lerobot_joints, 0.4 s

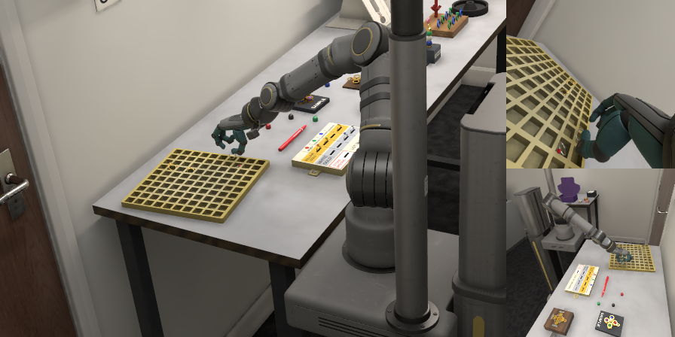R joints 76 47 51 102 -14 5 -31, 543 -234 890, 23 1 -97, 97 -6 23, 9, tips 15 24 91, 15 54 92, 6 37 62. Torso joints 527. Base. Camera -466 1201 1844, 48 -72 -50, -86 -49 -11
{"j1.pos": 76.3, "j2.pos": 46.8, "j3.pos": 51.4, "j4.pos": 102.1, "j5.pos": -13.9, "j6.pos": 4.7, "j7.pos": -31.4, "grip.pos": 11, "thumb_x.pos": 14.6, "thumb_y.pos": 23.9, "thumb_z.pos": 90.9, "index_x.pos": 14.8, "index_y.pos": 54.3, "index_z.pos": 91.7, "middle_x.pos": 5.6, "middle_y.pos": 36.5, "middle_z.pos": 61.8, "t1.pos": 527.0, "forward.pos": 0.0, "left.pos": 0.0, "turn_left.pos": 0.0}

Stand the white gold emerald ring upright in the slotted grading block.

{"j1.pos": 35.4, "j2.pos": 52.6, "j3.pos": 23.5, "j4.pos": 68.7, "j5.pos": -11.5, "j6.pos": 24.0, "j7.pos": -12.9, "grip.pos": 11, "thumb_x.pos": 14.6, "thumb_y.pos": 23.4, "thumb_z.pos": 90.8, "index_x.pos": 14.8, "index_y.pos": 54.3, "index_z.pos": 91.6, "middle_x.pos": 5.6, "middle_y.pos": 36.6, "middle_z.pos": 61.5, "t1.pos": 527.1, "forward.pos": 0.0, "left.pos": 0.0, "turn_left.pos": 0.0}
